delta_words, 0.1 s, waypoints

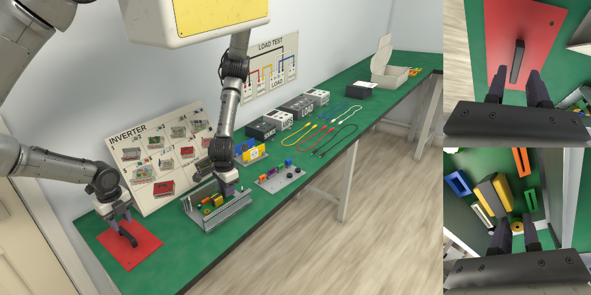R -45 653 785, 0 100 0, -53 0 85, 21. L -375 613 628, 1 100 -1, 68 0 73, 34. Base. Camera 694, -5 52 86, 100 10 0

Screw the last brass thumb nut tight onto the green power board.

R cw 34 close 6 L up 1 cw 1 B500500500
